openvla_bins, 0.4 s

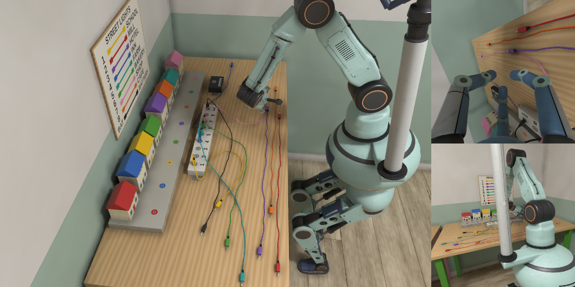R 182 -182 1495, 25 -5 97, -65 73 21, 29, tips 0 -22 147, 19 11 147, -20 11 147. Base. Camera 1790, -2 -72 -69

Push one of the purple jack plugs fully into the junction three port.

151 134 137 124 118 50 51 128 128 128 128 128 128 128 128 128 128 128 128
